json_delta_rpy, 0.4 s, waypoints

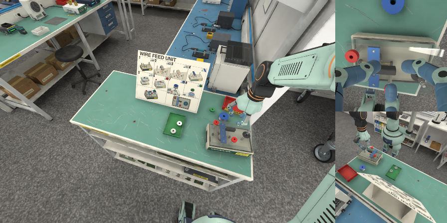R 462 30 998, 1 1 -100, -31 -95 -1, 34, tips 0 -25 146, 21 12 146, -22 13 146. Base. Camera 41 232 1525, 55 18 -82, 31 -95 0

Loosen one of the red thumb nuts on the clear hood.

{"arm": {"position": {"x": -73.7, "y": -11.8, "z": -7.2}, "rotation": {"roll": 0.0, "pitch": 1.0, "yaw": -42.2}, "grip": 0.23, "thumb": {"thumb_x": 0.0, "thumb_y": 1.1, "thumb_z": 0.0}, "index": {"index_x": 0.0, "index_y": -0.3, "index_z": 0.5}, "middle": {"middle_x": 1.1, "middle_y": -0.1, "middle_z": 0.1}}}
